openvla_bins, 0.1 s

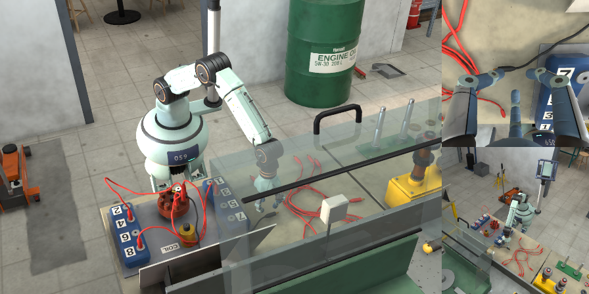R 169 212 1684, 3 79 62, -99 -8 14, 44, tips 0 -30 147, 25 15 147, -26 15 147. Base. Camera 1280, -3 -80 -60

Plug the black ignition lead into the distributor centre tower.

129 130 133 130 139 135 79 128 128 128 128 128 128 128 128 128 128 128 128
